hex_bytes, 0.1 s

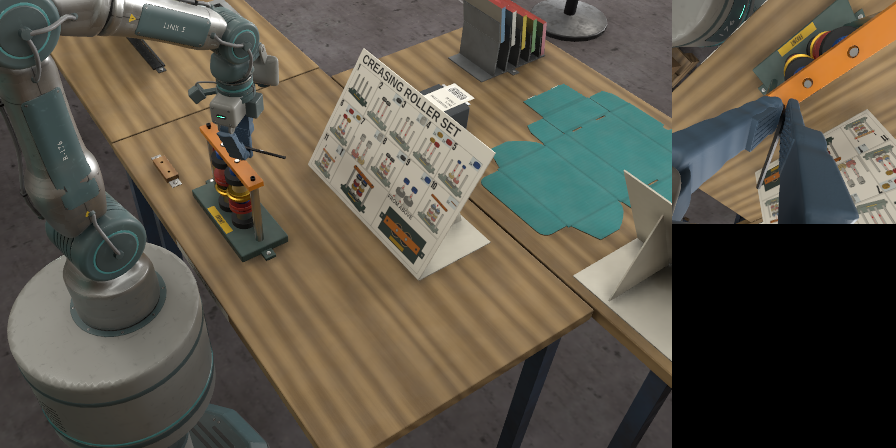R -178 877 1051, 0 100 0, 34 0 94, 4. Base. Camera 1111, 0 71 70, 100 0 0

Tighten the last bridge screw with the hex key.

83D8397FE8097F9617FFF800800800
